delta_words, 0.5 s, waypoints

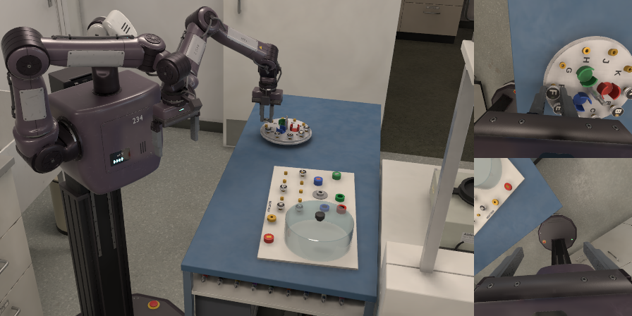R -147 736 1308, 0 100 0, -71 0 -71, 110. L 127 1006 1994, 0 100 -1, 97 0 -23, 24. Base. Camera 1952, 1 51 86, 100 -1 0

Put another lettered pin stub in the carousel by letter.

R right 0 L down 8 close 24 B500500500
